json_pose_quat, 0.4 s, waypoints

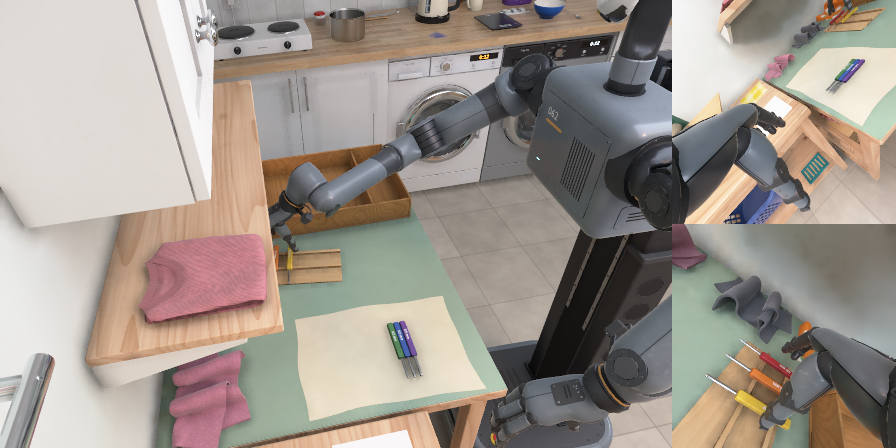R 735 -192 878, 0 0 -100, 99 -12 0, 94, tips 17 -9 123, 29 102 125, 6 102 125, -13 40 67. L 341 399 961, 0 -1 -100, -97 24 0, 96, tips 17 13 122, 29 -106 123, 6 -107 125, -18 -107 121. Base. Camera 681 720 1699, -9 -76 -64, -99 16 -5
{"right": {"position": [0.735, -0.192, 0.878], "rotation": [0.001, 0.750, 0.662, 0.001], "gripper": 0.094, "thumb": [0.017, -0.009, 0.123], "index": [0.029, 0.102, 0.125], "middle": [0.006, 0.102, 0.125], "ring": [-0.013, 0.040, 0.067]}, "left": {"position": [0.341, 0.399, 0.961], "rotation": [0.003, 0.617, -0.787, 0.002], "gripper": 0.096, "thumb": [0.017, 0.013, 0.122], "index": [0.029, -0.106, 0.123], "middle": [0.006, -0.107, 0.125], "ring": [-0.018, -0.107, 0.121]}, "base": [0.000, 0.000, 0.000]}

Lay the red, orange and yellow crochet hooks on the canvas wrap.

{"right": {"position": [0.736, -0.190, 0.848], "rotation": [0.002, 0.750, 0.661, -0.003], "thumb": [0.017, -0.008, 0.124], "index": [0.028, 0.102, 0.125], "ring": [-0.013, 0.040, 0.066]}}
